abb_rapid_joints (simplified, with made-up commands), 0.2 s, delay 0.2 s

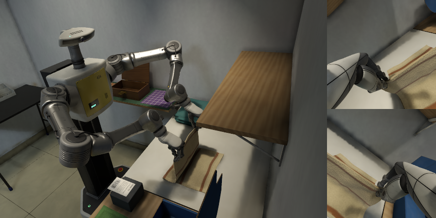R joints 75 48 -88 117 37 -74 97, 651 -84 174, 3 0 -100, 100 1 3, 0, tips 17 42 134, 26 54 136, 3 51 134, -11 50 131. L joints 86 59 -106 118 36 -59 103, 658 168 173, 3 0 -100, -100 0 -3, 0, tips 17 -41 135, 25 -56 136, 7 -56 136, -11 -51 131. Torso joints 728. Base. Camera 1002 -753 904, -44 74 -52, 88 46 -10
T_ROB_R: MoveAbsJ [75.1,47.7,-88.0,116.5,36.8,-74.1,96.7], v10, fine, tool0;
T_ROB_R: g_MoveTo 0.0;
T_ROB_R: Set_thumb [17.2,42.5,134.1];
T_ROB_R: Set_index [26.2,53.6,135.6];
T_ROB_R: Set_middle [2.7,50.6,134.5];
T_ROB_R: Set_ring [-11.3,49.6,130.7];
T_ROB_L: MoveAbsJ [85.8,58.5,-106.0,118.3,35.5,-58.6,102.8], v10, fine, tool0;
T_ROB_L: g_MoveTo 0.0;
T_ROB_L: Set_thumb [16.8,-40.9,135.5];
T_ROB_L: Set_index [25.4,-55.6,136.2];
T_ROB_L: Set_middle [6.9,-56.3,136.2];
T_ROB_L: Set_ring [-11.1,-50.7,131.2];
Set_torso [727.6];
Set_base [0.0,0.0,0.0];

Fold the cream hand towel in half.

T_ROB_R: MoveAbsJ [74.9,49.3,-88.3,123.1,33.4,-78.5,100.4], v150, fine, tool0;
T_ROB_R: Set_thumb [22.2,81.5,113.1];
T_ROB_R: Set_index [18.6,29.9,123.7];
T_ROB_R: Set_middle [5.0,40.9,129.3];
T_ROB_R: Set_ring [-11.2,51.7,131.5];
T_ROB_L: MoveAbsJ [85.4,61.2,-105.8,125.0,31.1,-62.8,106.3], v150, fine, tool0;
T_ROB_L: Set_thumb [22.8,-84.9,111.5];
T_ROB_L: Set_index [18.9,-30.3,123.2];
T_ROB_L: Set_middle [5.1,-42.0,128.0];
T_ROB_L: Set_ring [-11.1,-50.9,131.3];
Set_torso [730.8];
Set_base [-0.2,0.0,0.0];
